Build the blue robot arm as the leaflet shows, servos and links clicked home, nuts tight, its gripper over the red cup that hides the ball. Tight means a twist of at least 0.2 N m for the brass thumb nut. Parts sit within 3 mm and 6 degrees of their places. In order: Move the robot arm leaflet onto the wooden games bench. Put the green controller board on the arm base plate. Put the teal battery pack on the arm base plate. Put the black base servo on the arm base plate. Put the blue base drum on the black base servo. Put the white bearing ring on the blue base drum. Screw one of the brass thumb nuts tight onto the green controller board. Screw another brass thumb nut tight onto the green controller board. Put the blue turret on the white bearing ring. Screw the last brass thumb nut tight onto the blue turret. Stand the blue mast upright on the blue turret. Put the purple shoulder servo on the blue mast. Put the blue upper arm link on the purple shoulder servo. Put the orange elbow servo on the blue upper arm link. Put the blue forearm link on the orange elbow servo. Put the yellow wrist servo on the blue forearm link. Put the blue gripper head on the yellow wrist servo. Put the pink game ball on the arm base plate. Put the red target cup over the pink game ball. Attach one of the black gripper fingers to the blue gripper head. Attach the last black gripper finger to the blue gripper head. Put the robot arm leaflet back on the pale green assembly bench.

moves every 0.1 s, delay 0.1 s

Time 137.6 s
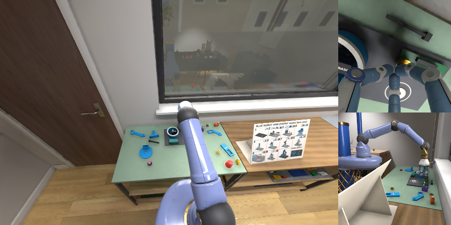C541 R531691413504600506600496495008t500486644i510506644m491505644e520587341

hold
hold
R499497502
R499496502498497500500
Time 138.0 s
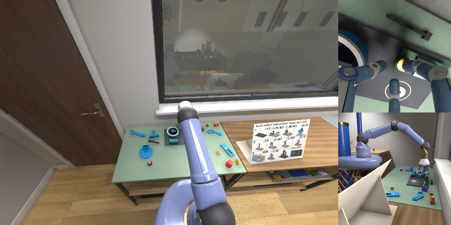C541 R532691414505600506600496495030t500477646i520512646m480511646e520587341

R500498502497479498500
R500502502496460496500
R501502501496451495500
R501499500497448496500
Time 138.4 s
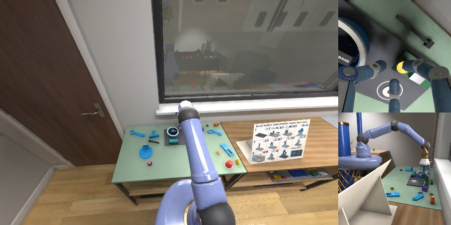C541 R532691414506600505597493525031t500476646i520512646m480511646e522588341

R500498500497449496500
R501499500497449496500
R501500500498449496500
R501499501498449497500
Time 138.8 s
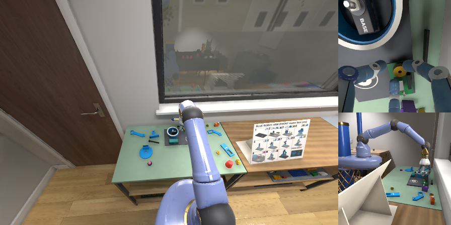C541 R532691414509599506550490586031t500476646i520512646m480511646e526587341

R501499501498448497500
R501500500498448497500
R501500500498449497500
R501499501498449497500
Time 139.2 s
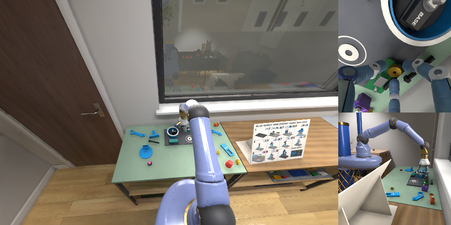C541 R533691415509599510474493596031t500476646i520512646m480511646e532584340

R501499501498449497500
R502499501498448498500
R502500501498448498500
R502500501498449498500
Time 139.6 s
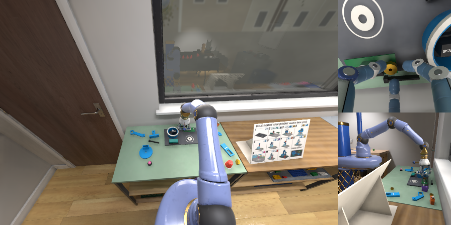C541 R533691415505599512414498550031t500476646i520512646m480511646e540584340

R501500501498449498500
R501500501498449499500
R501499501499449499500
R502499501499448499500
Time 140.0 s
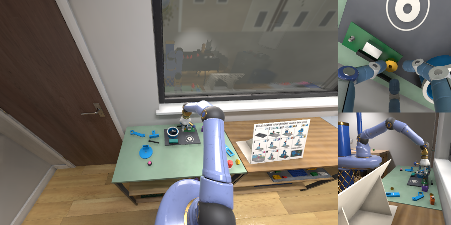C541 R533691416499600510403502475031t500476646i520512646m480511646e549588341

R501499501499448499500
R501500501498448499500
R502500501498448500500
R502502501499452500500
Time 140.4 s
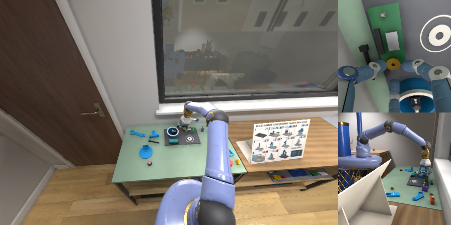C541 R534691416496600504449502414031t500476646i520512646m480511646e555593342

R501508501500470500500
R499513500500490500500
R499510500
hold
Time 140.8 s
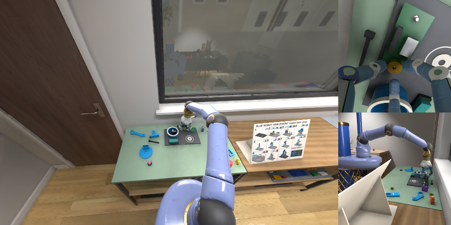C541 R534694416495600500493500400031t500476646i520512646m480511646e556599343

hold
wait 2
R501500500
hold
R501500500
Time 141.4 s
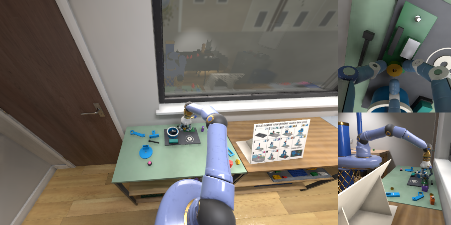C541 R534695416495600501493500400031t500476646i520512646m480511646e556600343

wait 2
Rt500503500i498499500m502499500
Rt500505500i496498500m504498500
Rm504498500
Rt500499500i496498500m504498500
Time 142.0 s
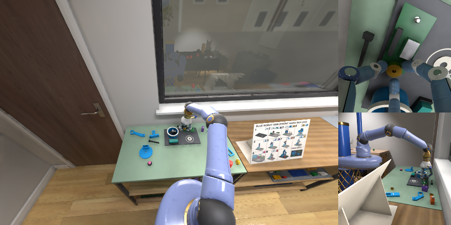C541 R534695416495600501493500400027t500479647i519511647m481510647e556600343

Rt500499500i498499500m504498500
Ri501500500m504498500
Rt500505498i496497498m503499498
Rt500506498i494496497m504498497
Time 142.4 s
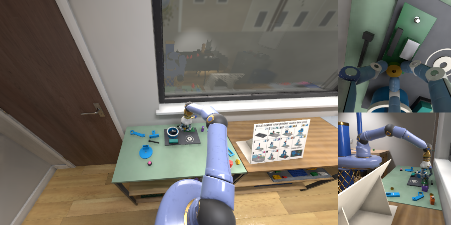C541 R534695416495600501493500400023t500478647i517510647m486508647e556600343

R500500500500504500500t500506498i493496497m504497497
R500499500500523500500t500506498i492496497m505497497
R500499499500543500500t500507498i491495496m506496497
R500500499500552501500t500507497m507495496
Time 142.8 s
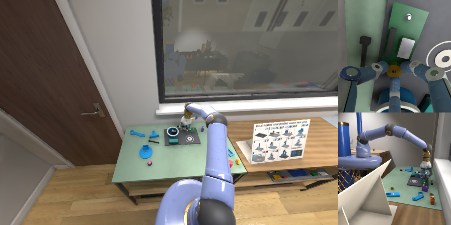C541 R534695416495600502470500405020t500480646i516509646m486508646e556599343

R500500499501554501500t500509496i490494495m508495495
R500500499500554500500t500510496i490494495m510494495
R500500498500554501500t500510496i489494494
R500500498500554501500
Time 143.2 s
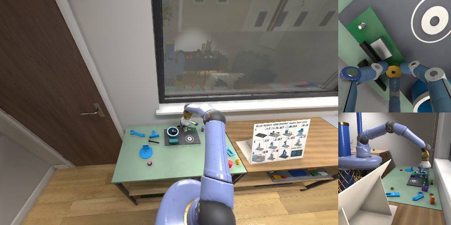C541 R534695416497600507410501456019t500480646i514509646m486508645e552593342

R499500498500554500500i491493495
R499500498499555500500
R499500498500555501500m512494494
R499500498500554501500
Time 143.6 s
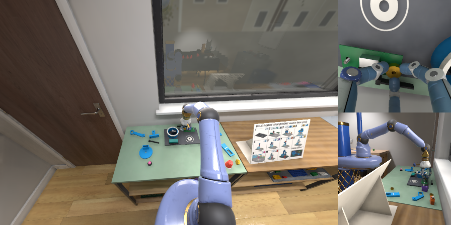C541 R535695416503600508407499536019t500481646i514510646m485508646e544590342

R499500497500555501500
R499501497499554501500
R499501497499554501500m510493494
R498501498500554500500
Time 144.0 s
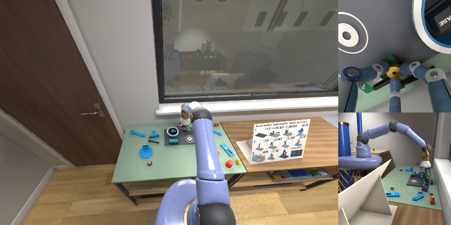C541 R535695417506600505463497593019t500482646i514511646m486510646e536591343

R498501498500554500500
R498501498500554501500
R499501498500554501500t499507497i491490494m511491494
R498501498499554501500
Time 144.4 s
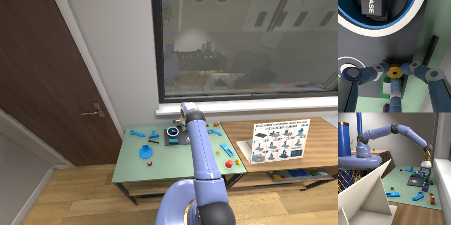C541 R535695417508600501543496590019t500482646i515511646m487511646e530594344

R498501498499555501500i489492494m507488495
R498501498500554501500
R498501498500555501500
R498501499500555501500
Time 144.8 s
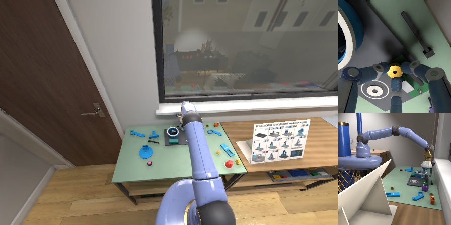C541 R535695416505600497594496533020t500484645i517513647m488512645e527598345

R500501504497559503500m508492495
R505501510495564507500i477483490m504499498
R501502502500500500500 B500500500
Ri486490494m501501500 B499501501
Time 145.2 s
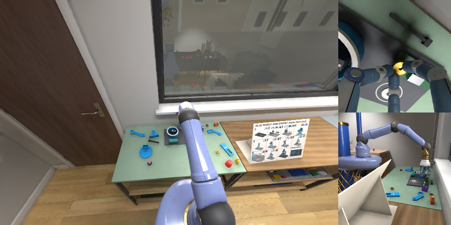C541 R532692416506600505599493511010t500489643i519512647m494503641e522591343

R502507500497502499500t500501500i485490493m502500500
Rt500502499i484489492m502499499
R500505500493503501500t500503499i491495496m503498499
hold
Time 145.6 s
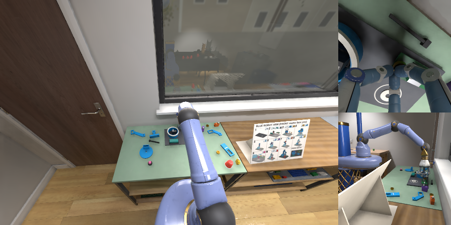C541 R534693415508599507599491511000t500490643i507504642m494503641e521589341

Ri496498499
R499501499t500500501i498500499m501500500
R500497499t500494502i505503502m494504502
R500496499t500488503i512507504m487508504
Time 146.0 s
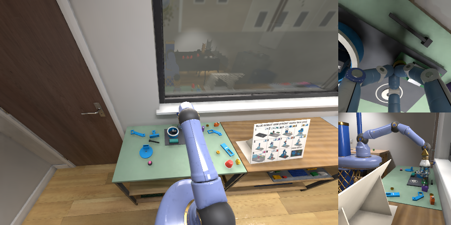C541 R533693415507600505599493510001t500489644i507504643m494503642e522590342

Rt500488503i512508504m487509504
hold
hold
R500498501t500499500
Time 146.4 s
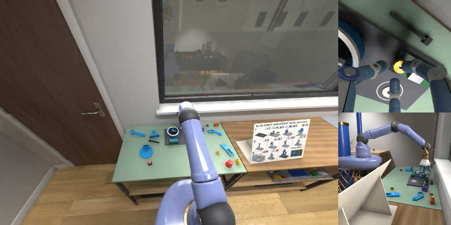C541 R533692415507600503599493510028t500477647i518511646m481511646e522590342

R500497501499496500500i502501500
R500499501497477499500
R500503500495457497500
R500503501495448496500
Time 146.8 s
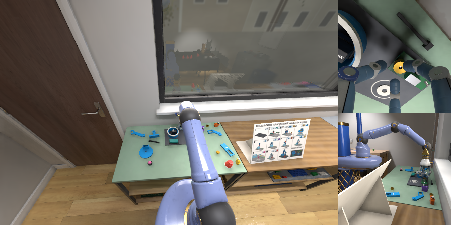C541 R533692415508600502594492533031t500477647i520512646m480512646e523591342

R500499501495446496500
R501498500495445497500
R501499500495445497500
R500500500496446497500
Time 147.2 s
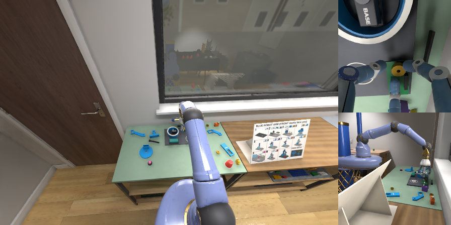C541 R534692415512599503528493596031t500477647i520512646m480512646e527590342

R500500501496446498500
R501500500496445498500
R501499501497445498500
R501499500497445498500
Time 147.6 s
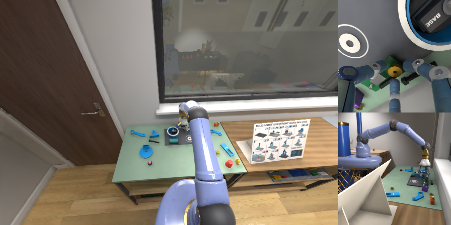C541 R534692416512599507458499591031t500477647i520512646m480512646e531588342

R501499500497446498500
R501500501497445498500
R501499501497445499500
R501500501497446499500
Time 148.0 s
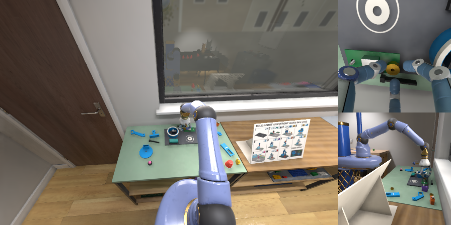C541 R534692416508599511405504530031t500477647i521512646m480512646e539587342

R502500501497445499500
R501500501498445500500
R501499501498445500500
R502499501498445500500
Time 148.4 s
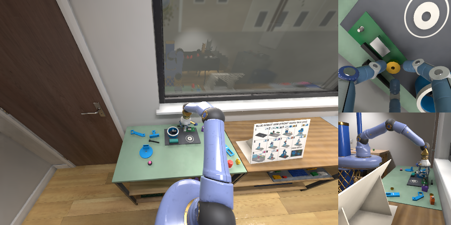C541 R534692417501600510414505450031t500477647i521512646m480512646e549589341

R502500501499445500500
R501500501499445500500
R501500501499448500500
R501506501499469500500
